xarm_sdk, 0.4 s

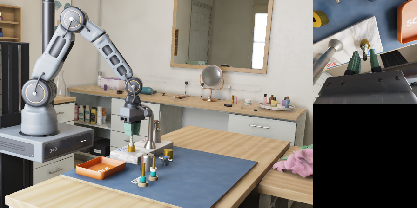R 386 177 123, 0 -1 -100, -20 -98 1, 26. Base. Camera 1169 -1076 470, -47 87 -15, 87 48 5
arm.set_servo_cartesian([385.8, 177.3, 122.5, 179.7, -0.2, -11.7])
arm.set_gripper_position(231)
base.move(0.0, 0.0, 0.0)

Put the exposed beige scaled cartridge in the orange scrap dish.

arm.set_servo_cartesian([385.9, 177.3, 104.5, 180.2, -0.2, -11.2])
arm.set_gripper_position(0)
